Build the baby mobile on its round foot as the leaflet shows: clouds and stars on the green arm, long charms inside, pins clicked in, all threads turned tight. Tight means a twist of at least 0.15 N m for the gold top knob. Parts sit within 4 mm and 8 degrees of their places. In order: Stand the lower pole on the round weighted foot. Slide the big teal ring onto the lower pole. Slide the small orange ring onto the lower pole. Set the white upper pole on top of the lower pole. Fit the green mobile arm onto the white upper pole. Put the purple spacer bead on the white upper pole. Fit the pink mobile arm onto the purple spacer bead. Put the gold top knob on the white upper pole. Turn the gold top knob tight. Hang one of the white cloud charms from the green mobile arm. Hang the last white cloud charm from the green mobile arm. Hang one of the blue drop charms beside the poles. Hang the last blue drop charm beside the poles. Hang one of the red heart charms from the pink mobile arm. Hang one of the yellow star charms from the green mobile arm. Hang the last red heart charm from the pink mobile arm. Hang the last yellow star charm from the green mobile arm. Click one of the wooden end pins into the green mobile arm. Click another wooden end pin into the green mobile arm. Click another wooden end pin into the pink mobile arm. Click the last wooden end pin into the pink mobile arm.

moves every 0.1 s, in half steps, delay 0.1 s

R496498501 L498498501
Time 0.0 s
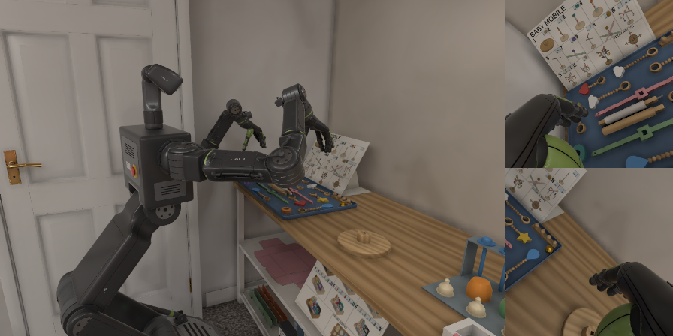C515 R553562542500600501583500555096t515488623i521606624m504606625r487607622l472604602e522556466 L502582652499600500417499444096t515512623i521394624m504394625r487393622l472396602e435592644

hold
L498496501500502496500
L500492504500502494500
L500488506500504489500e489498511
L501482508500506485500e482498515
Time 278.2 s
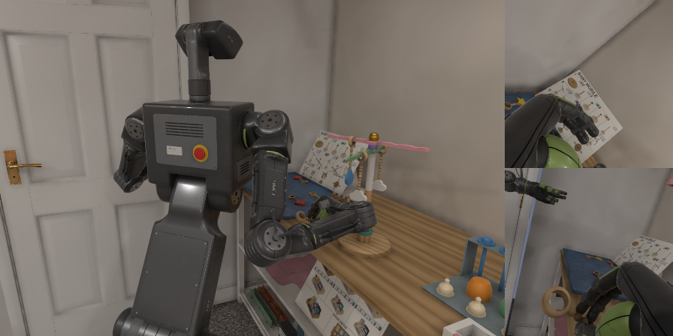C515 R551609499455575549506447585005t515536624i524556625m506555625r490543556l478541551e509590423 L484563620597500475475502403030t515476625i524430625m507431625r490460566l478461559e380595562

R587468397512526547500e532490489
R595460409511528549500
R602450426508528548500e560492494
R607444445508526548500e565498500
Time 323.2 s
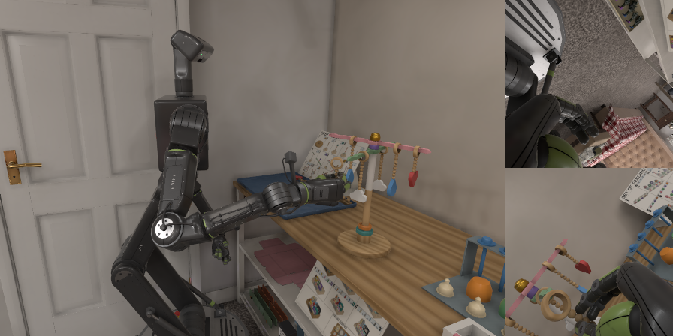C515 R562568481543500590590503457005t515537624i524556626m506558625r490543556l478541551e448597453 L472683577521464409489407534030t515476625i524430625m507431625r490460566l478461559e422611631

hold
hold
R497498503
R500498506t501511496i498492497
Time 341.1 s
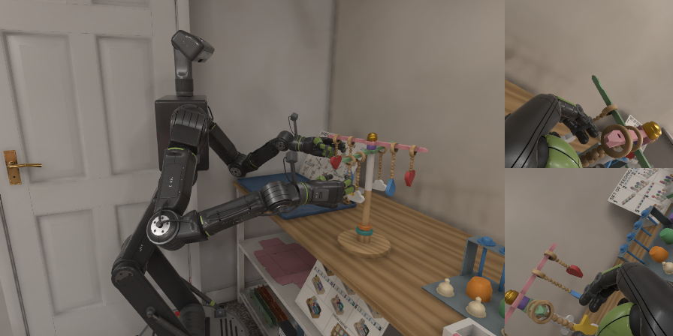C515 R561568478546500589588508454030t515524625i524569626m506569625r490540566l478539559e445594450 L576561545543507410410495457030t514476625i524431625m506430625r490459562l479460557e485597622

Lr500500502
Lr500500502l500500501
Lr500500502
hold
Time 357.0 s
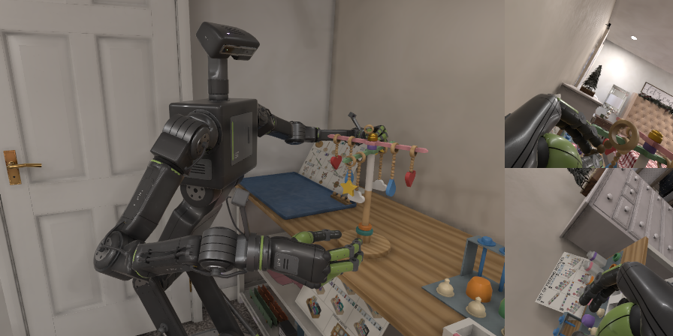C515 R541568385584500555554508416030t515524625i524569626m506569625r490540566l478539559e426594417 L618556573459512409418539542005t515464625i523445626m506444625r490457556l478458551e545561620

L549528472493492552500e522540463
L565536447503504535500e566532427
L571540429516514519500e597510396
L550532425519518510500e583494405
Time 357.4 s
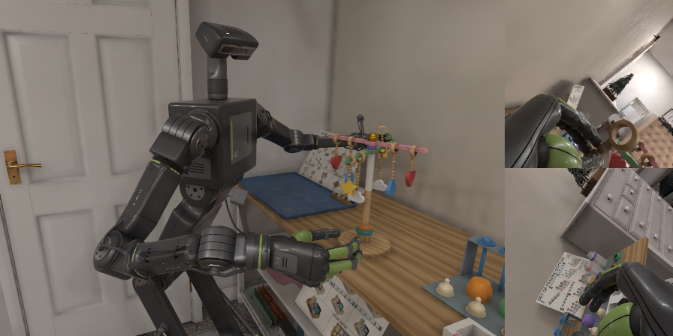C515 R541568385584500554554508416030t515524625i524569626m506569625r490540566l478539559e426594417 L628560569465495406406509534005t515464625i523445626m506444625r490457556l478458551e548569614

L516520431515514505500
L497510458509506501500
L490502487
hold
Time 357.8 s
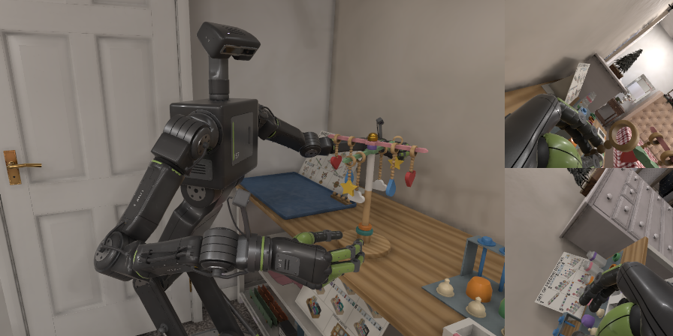C515 R541568384584500554554508416030t515524625i524569626m506569625r490540566l478539559e426594417 L635566555456502410410500544005t515464625i523445626m506444625r490457556l478458551e559568600

hold
hold
L499498498
hold
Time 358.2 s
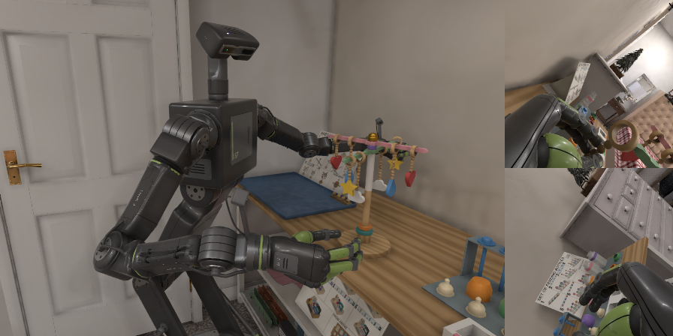C515 R541568385584500554554508416030t515524625i524569626m506569625r490540566l478539559e426594417 L634567555456503410410500544005t515464625i523445626m506444625r490457556l478458551e559569600

L498496501
L498496501
hold
hold
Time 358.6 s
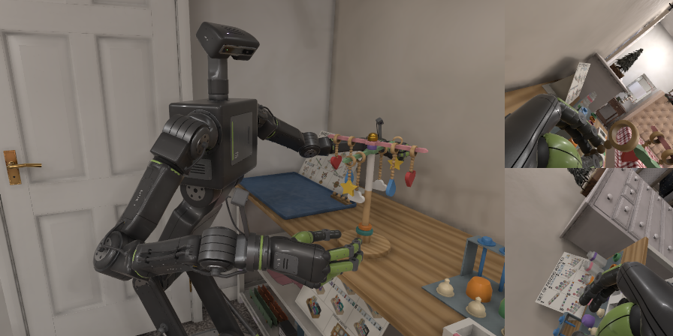C515 R541568385584500554554508416030t515524625i524569626m506569625r490540566l478539559e426594417 L634566555456503410410500544005t515464625i523445626m506444625r490457556l478458551e559569600

L486498486500502500500
L475498475498504501500
L470498473
L470498473
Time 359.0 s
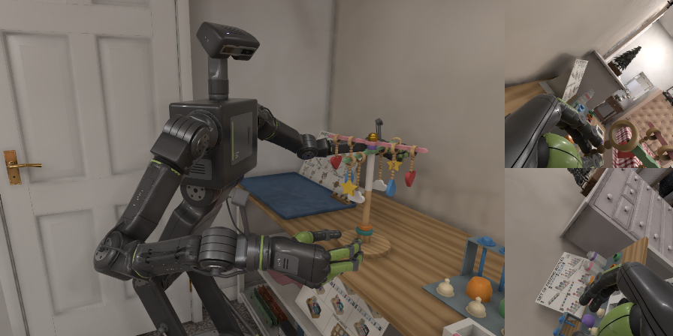C515 R541568385584500554554508416030t515524625i524569626m506569625r490540566l478539559e426594417 L631567552455502411411500545005t515464625i523445626m506444625r490457556l478458551e557571601

L464498469
L461500466
L468506474
L481510484
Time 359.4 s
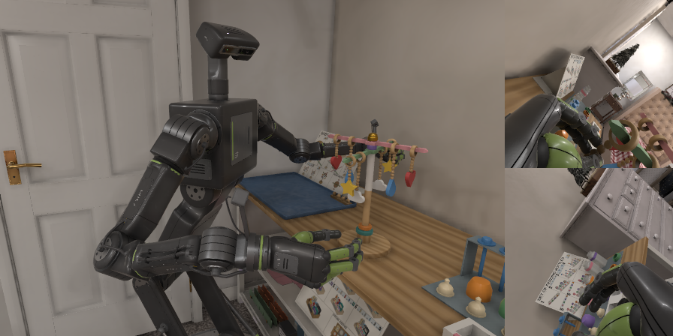C515 R541568385584500555554508416030t515524625i524569626m506569625r490540566l478539559e426594417 L624567545455502411411500545005t515464625i523445626m506444625r490457556l478458551e551576605

L491506493
hold
L498498501
hold
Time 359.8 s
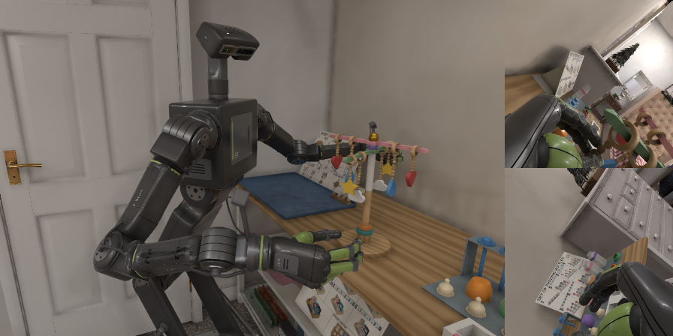C515 R541568385584500554554508416030t515524625i524569626m506569625r490540566l478539559e426594417 L623568543455502411411500545005t515464625i523445626m506444625r490457556l478458551e549578606

hold
hold
hold
L496498501
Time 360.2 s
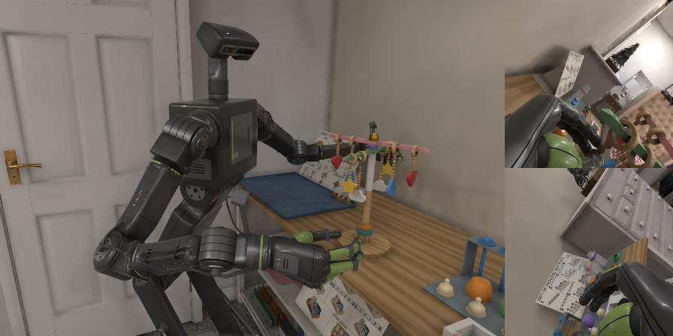C515 R541568385584500554554508416030t515524625i524569626m506569625r490540566l478539559e426594417 L623568543455502411411500545005t515464625i523445626m506444625r490457556l478458551e549578606

hold
hold
L498498501m500505498
hold
Lt501494498i500504498m500503499
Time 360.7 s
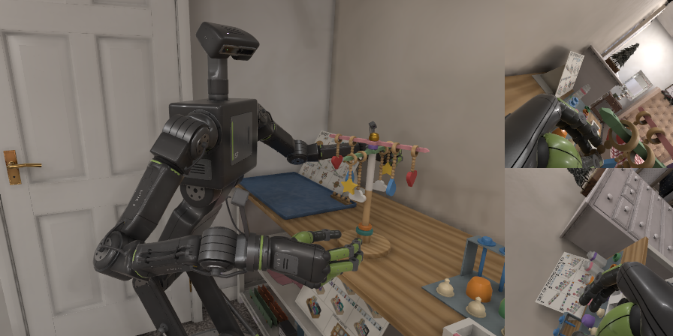C515 R541568385584500554554508416030t515524625i524569626m506569625r490540566l478539559e426594417 L623568544455502411411500545005t515464624i523445626m506444625r490457556l478458551e548578606

Lt500501500i500501500m499500500
Lt500502500i500497500m500498500
Lt500503500i500495500m500496500
Lt500509500i501488500m500489500r500501502l500501501
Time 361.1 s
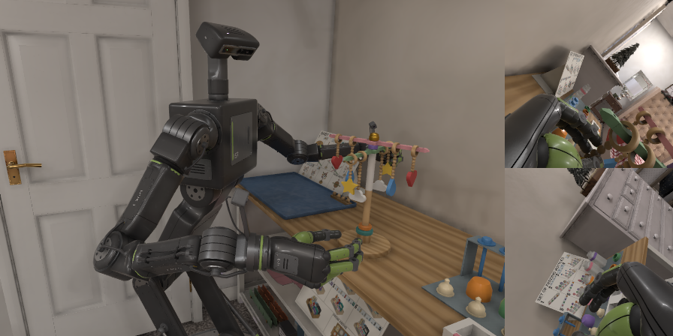C515 R541568385584500554554508416030t515524625i524569626m506569625r490540566l478539559e426594417 L623568544455502411411500545009t514467625i524443626m506442626r490457556l478458551e548578606

Lt500510500i500488500m500489500r500504503l500501504
Lt500507500r500501505l500501503
Lr500501503l501501505
Lt501500500r500499505
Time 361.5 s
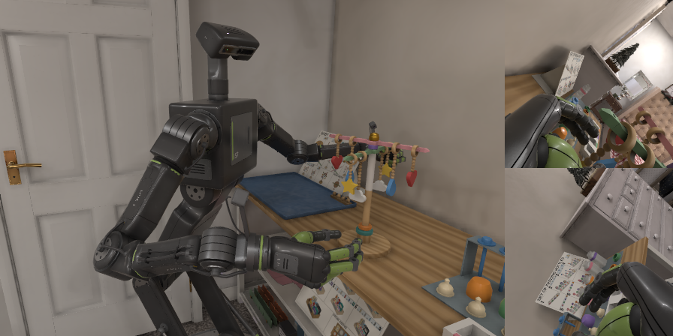C515 R541568385584500554554508416030t515524625i524569626m506569625r490540566l478539559e426594417 L623568544455502411411500545030t514476625i524431626m506431626r490459560l478460555e548578606

Ll501501504
Li500501500r500499503
Lr500500502
hold
Lr500501501
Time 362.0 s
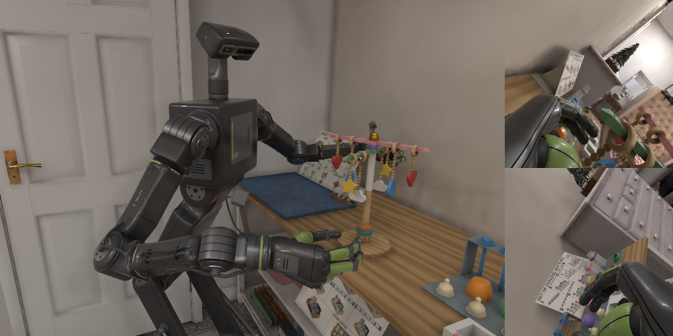C515 R541568385584500554554508416030t515524625i524569626m506569625r490540566l478539559e426594417 L623568544455502411411500545030t515476625i524431625m506431626r490459565l479461559e548578606

Lr500501501
L505498513t500496499i500502499m500502499
L519496538t500490498i500505499m500505498r500500498l500500499
L534496553502500499500t500496499i500502500m500502499r499500500l501500500
L544500558506500498500t501492498i499503499m500504499r500500498l500500498
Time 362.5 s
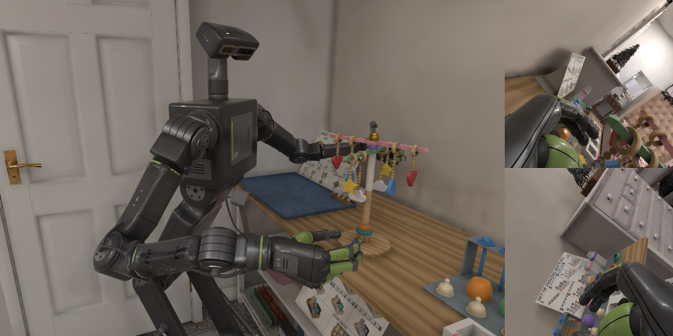C515 R541568385584500554554508416030t515524625i524569626m506569625r490540566l478539559e426594417 L626568549455502411411500545020t515470623i524434625m506434624r490460565l479461559e550577605

L550502556507500497500t500505501i500498501m500498501r500500501l500500501
L515510561520500490500
L461528571540498480500
L428542580553498475500e420490602
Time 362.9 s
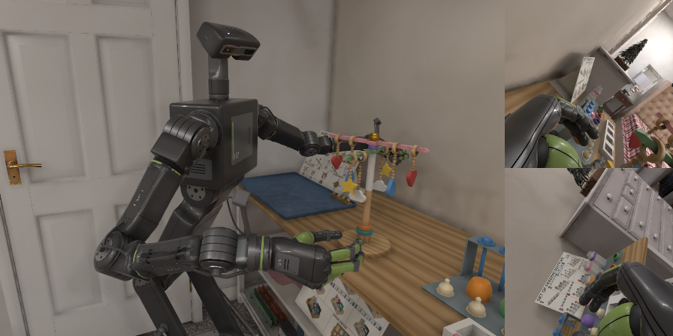C515 R541568384584500554554508416030t515524625i524569626m506569625r490540566l478539559e426594417 L632571562455515412411499545025t515473624i524433626m506433625r490460566l479461560e559567602

L421544574556500472500e409474602
L433542560552500473500
L453536544543500479500e438452565
L464530535538500483500
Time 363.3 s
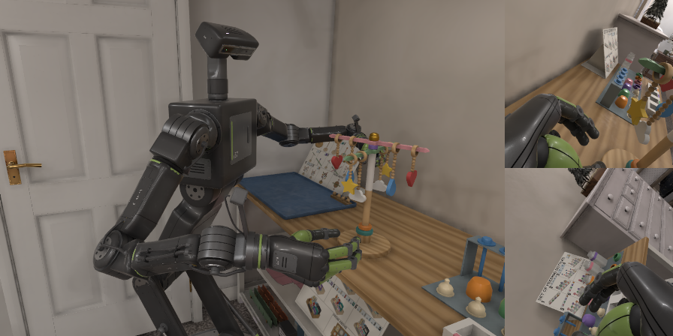C515 R540568385584500555554508416030t515524625i524569626m506569625r490540566l478539559e426594417 L617583578463556426410500544026t515474624i524433626m506432625r490460566l479461560e541563623

L468530534537500484500e453456540
L467530537536500482500e453480529
L469534540536502482500e455508518
L468538545538500481500e452532510
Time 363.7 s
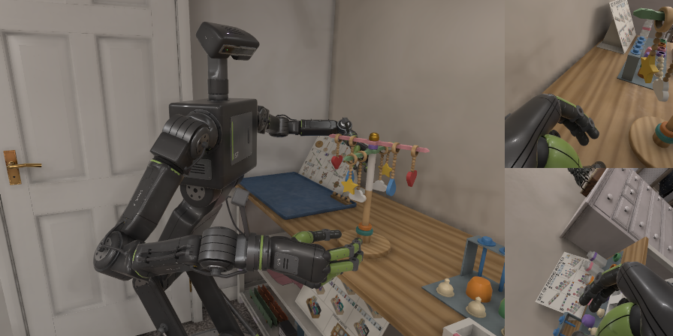C515 R541568385584500555554508416030t515524625i524569626m506569625r490540566l478539559e426594417 L611590586472578444410500544026t515474624i524433626m506432625r490460566l479461560e530554632

L470546555545500478500e447536508
L472556567554500474500
L484562569559500470500
L497566563561500470500
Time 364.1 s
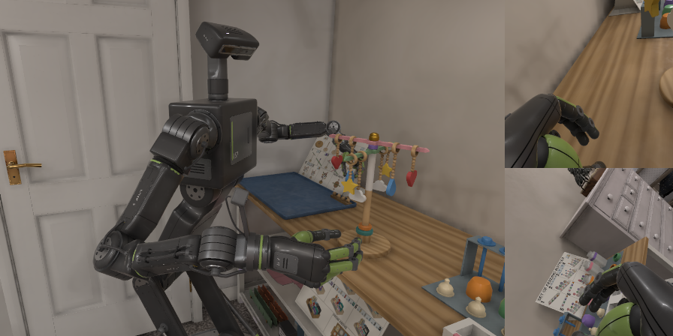C515 R541568385584500555554508416030t515524625i524569626m506569625r490540566l478539559e426594417 L606602600488596476410500544026t515474624i524433626m506432625r490460566l479461560e518561634

L510572554558502473500
L518578545551502476500
L515576526531502486500
L506566509512500493500
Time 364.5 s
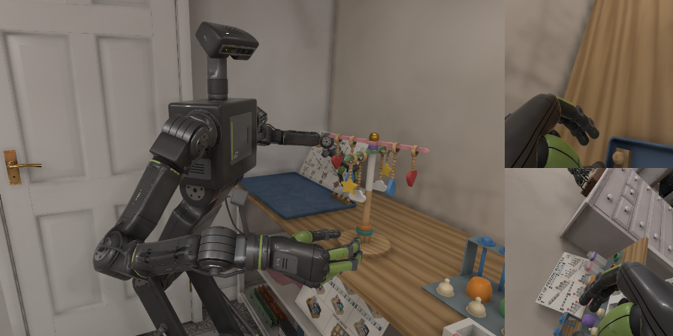C515 R541568385584500554554508416030t515524625i524569626m506569625r490540566l478539559e426594417 L609619613507599515411500545026t515474624i524433626m506432625r490460566l479461560e512564634

L503540501
L499514498
L497500499
L497498499
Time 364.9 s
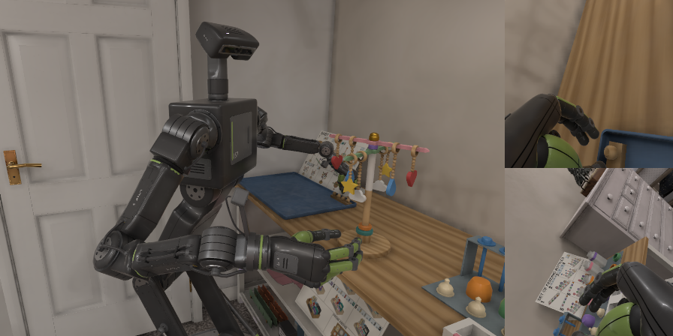C515 R541568385584500554554508416030t515524625i524569626m506569625r490540566l478539559e426594417 L609626613509598518410500545026t515474624i524433626m506432625r490460566l479461560e512567633

L499500498
L501516497e506498500
L501534497
L501540497
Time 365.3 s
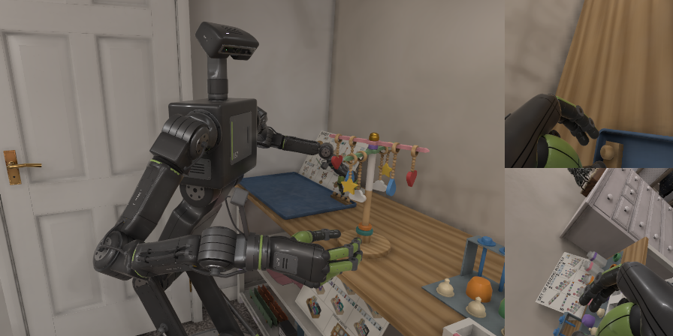C515 R541568385584500554554508416030t515524625i524569626m506569625r490540566l478539559e426594417 L609629613509598518411500545026t515474624i524433626m506432625r490460566l479461560e512567633

L500536500
L498520501
hold
hold
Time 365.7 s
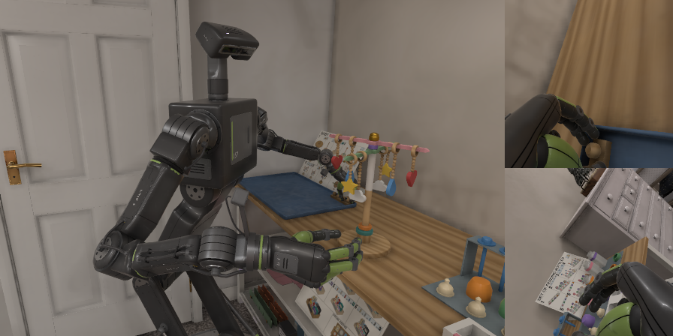C515 R541568385584500554554508416030t515524625i524569626m506569625r490540566l478539559e426594417 L609635613509598518410500545026t515474624i524433626m506432625r490460566l479461560e513569632

L499498498t500495500i500506499m500504500
Lt500489500m500511500
Li500506500
Lt500496500i500504500m500505500
Lt500501499i500504500m500499499
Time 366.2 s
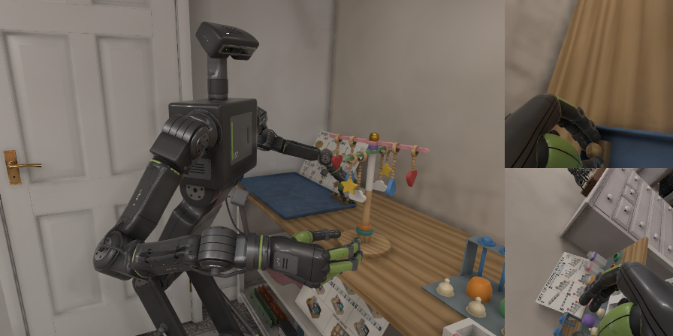C515 R541568385584500554554508416030t515524625i524569626m506569625r490540566l478539559e426594417 L609635613509598518410500545013t515467625i524438625m506440626r490460566l479461560e513569632

Lt500495498i500501499m500504498
Lt501485495i499505498m500508497r500500498l500500498
Lt502480493i498507497m500510496r500500497l501500497
L500494500t501481494r500500497
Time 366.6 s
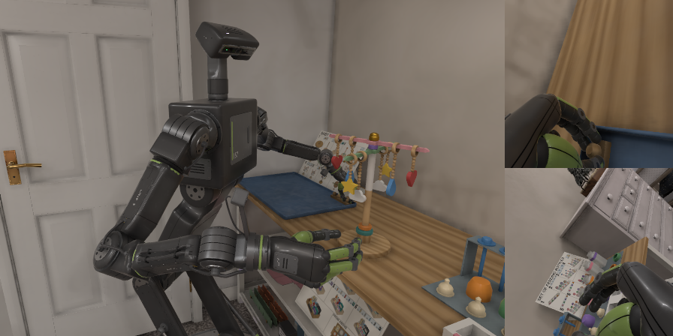C515 R541568385584500554554508416030t515524625i524569626m506569625r490540566l478539559e426594417 L609635613509598518410500545011t515466624i524440625m506440625r490460565l478461559e513569632

L500470500m499510496r500500497l501499497
L499438498t501483495i499508498r500500497
L510410487501498491500t501483494r500500497l500500498
L527394475499496481500t501482493i499509497m500511495r500500497l500500498
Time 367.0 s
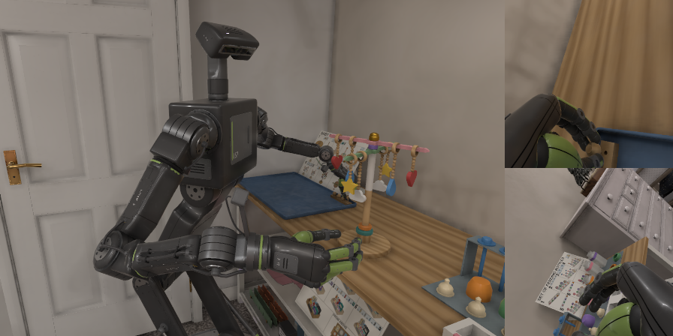C515 R541568385584500554554508416030t515524625i524569626m506569625r490540566l478539559e426594417 L610629613509598518410500545009t516464624i523440625m506440626r490460561l479460555e512567633

L541392462497492471500t501480492i498509496m500513494l500499498
L552394452498490462500t501481493i498508497m500512495r500499497l500499498
L554396447497492460500t501480492i498509497m499513494l500499498
L553394445497494458500t501481493i498508497m499512494
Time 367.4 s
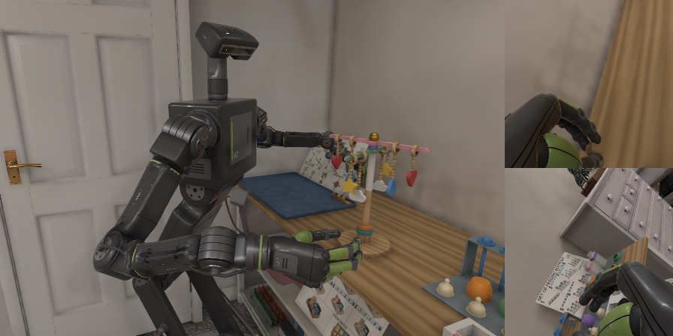C515 R541568385584500554554508416030t515524625i524569626m506569625r490540566l478539559e426594417 L619606606528594518410519540008t516464624i524441625m506440626r490459558l479459553e513568632

L550396442497496460500t500484494i499507497m500511495r500499499l500499499
L549398438497498460500t501482493i498508497m500512495
L546398437497500460500t500483494m500511495r499498499
L543398434498504462500t501481493
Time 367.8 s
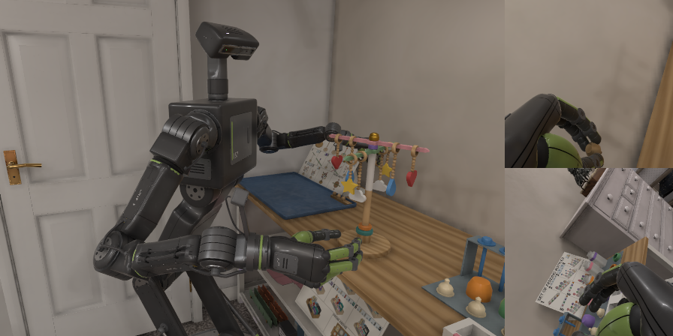C515 R541568385584500554554508416030t515524625i524569626m506569625r490540566l478539559e426594417 L631583593554582517419546536008t516464624i524441625m506440626r490458556l478458551e520572628

L538400432499510464500t501479492i499510497m500513494
L532400427499514466500t501477490i499511496m500514493
L528400424502518467500i498511496
L526402423502522467500
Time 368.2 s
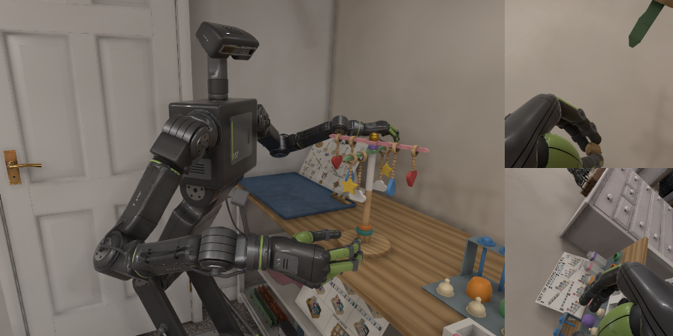C515 R541568385584500554554508416030t515524625i524569626m506569625r490540566l478539559e426594417 L641561578575565512436566540008t516464624i524442625m505441626r490457556l478458551e532575622

L521404421505528470500
L515406417509534473500
L509408413513540478500
L503414415516544481500e545416504
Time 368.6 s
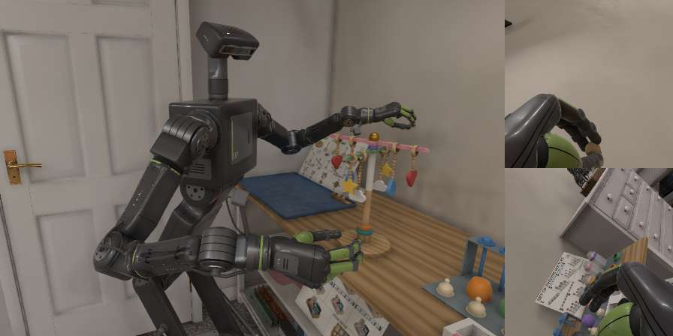C515 R541568385584500554554508416030t515524625i524569626m506569625r490540566l478539559e426594417 L647539559589546498462575553007t516463624i524441625m505440626r490457556l478458551e544568618

L497430432516540487500e533414507
L494452451515534494500e521418509
L494464464516530498500e517430504
L495468465517530500500e520448492
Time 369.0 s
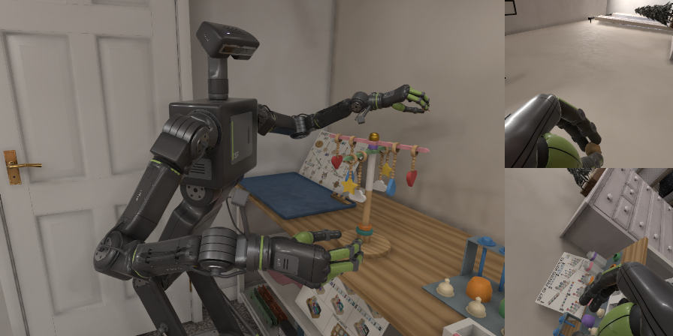C515 R541568384584500554554508416030t515524625i524569626m506569625r490540566l478539559e426594417 L647524542589540477487570570007t516463624i524441625m505440626r490457556l478458551e551551619

L491470465521534505500
L485474461530542510500t500479492i498509497
L479482463538546515500
L473496476543546522500t500478491i498510496m500515493
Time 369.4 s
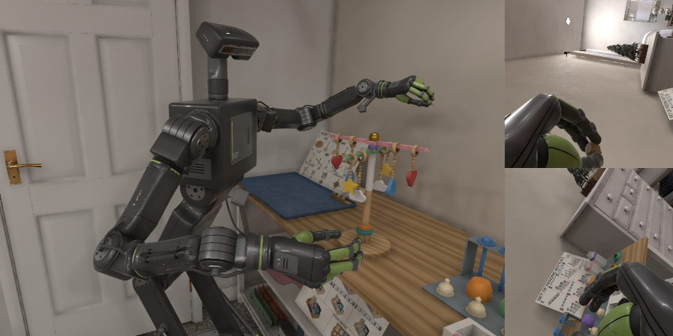C515 R541568385584500554554508416030t515524625i524569626m506569625r490540566l478539559e426594417 L645519534580548463504557582008t516463624i524441625m505441626r490457556l478458551e558543613

L469516497545542527500
L464534518549536532500
L461546537551532536500
L459556548550528540500
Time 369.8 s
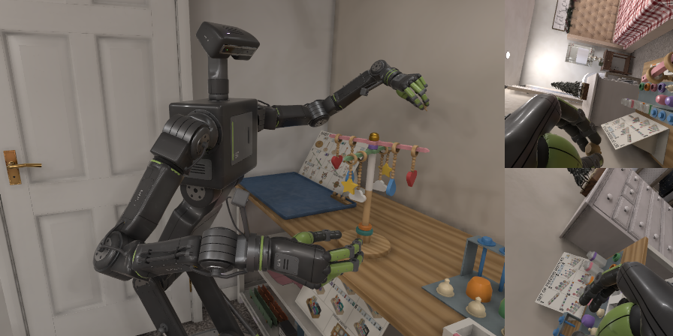C515 R541568384584500554554508416030t515524625i524569626m506569625r490540566l478539559e426594417 L639523532555574462524530593007t516464624i524442625m505441626r490457556l478458551e567535602

L457564555550524540500
L458572557548520539500
L467572547538514530500e505498490
L482566524520506518500e498510505
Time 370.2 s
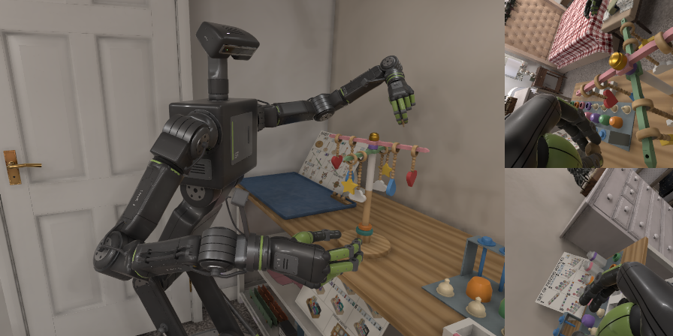C515 R541568385584500554554508416030t515524625i524569626m506569625r490540566l478539559e426594417 L629537544525596485537505593007t516464624i524442625m505441626r490457556l478458551e570529595

L493548509507502506500t499481492i498508497m501513493e497514510
L497522503t498485495i499506498m501511495e501514502
Le500502500
hold
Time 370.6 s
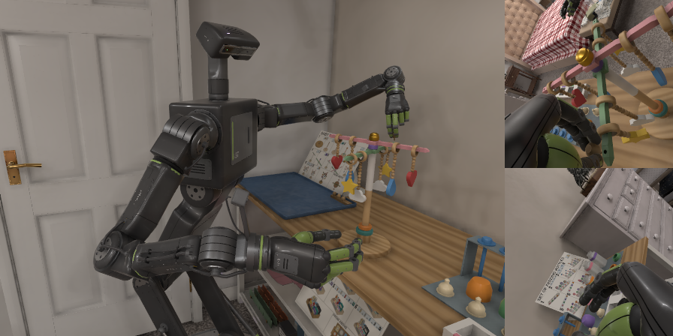C515 R541568385584500554554508416030t515524625i524569626m506569625r490540566l478539559e426594417 L626548548517598493540500592008t515464624i524442625m506440626r490457556l478458551e570531596

Lt499484494
hold
L487482505504488505500
L469456514513470512500
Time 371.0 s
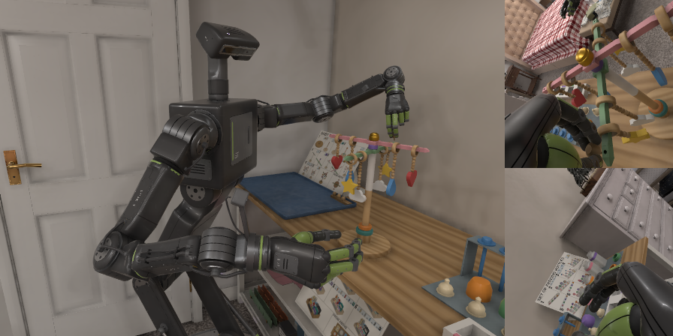C515 R541568385584500554554508416030t515524625i524569626m506569625r490540566l478539559e426594417 L626548548517598493540500592008t515465624i524442625m506440626r490457556l478458551e570531597

L453430523520456518500
L443414524523446519500t500482494m499512494
L440410521523440519500t500480492i498507497m499513493
L440410517524436518500t501478491i498508497m500514493e482438509
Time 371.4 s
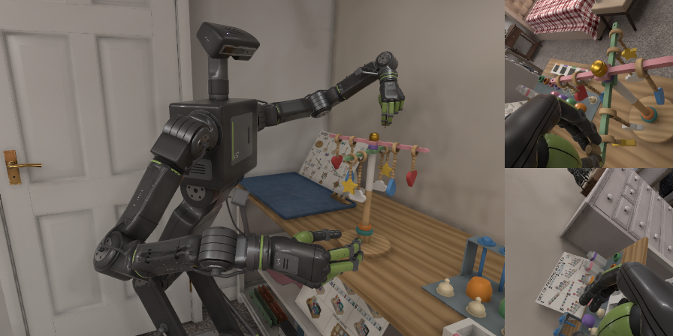C515 R541568385584500554554508416030t515524625i524569626m506569625r490540566l478539559e426594417 L617534552506599509511490599008t515465624i524442625m506440626r490457556l478458551e567525600

L446416510524436517500t501477491i498509497m500515493e477426507
L450422504520434514500e472424505
L457434500518434508500e469430503
L464448497517434504500t501480492i498507497m500514493e468434502
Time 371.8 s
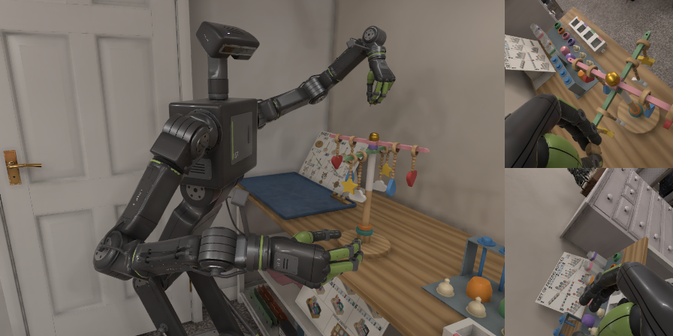C515 R541568385584500554554508416030t515524625i524569626m506569625r490540566l478539559e426594417 L605516555485596524466472590008t515464624i524442625m506440626r490457556l478458551e562510602

L476466492515432500500t500483494i498506498m500513494e467442502
L488488492513432495500t501480492i498507497m499514493e469452503
L503508490509432490500t500483494i498506498m499512494e479474506
L515528490508432486500t501480492i498507497m499514493e491494506
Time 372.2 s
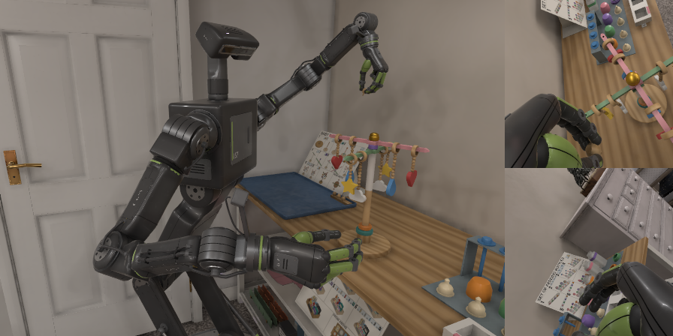C515 R541568384584500554554508416030t515524625i524569626m506569625r490540566l478539559e426594417 L599509554473593524428464559008t515464624i524442625m506440626r490457556l478458551e555498603

L532548488506434483500t501478491i498508497m499515493e500506504
L546562486504436477500t502477490i498509496m499515492
L557572486502436473500i498509497
L567578484499436470500t501480492i499508497m501514493
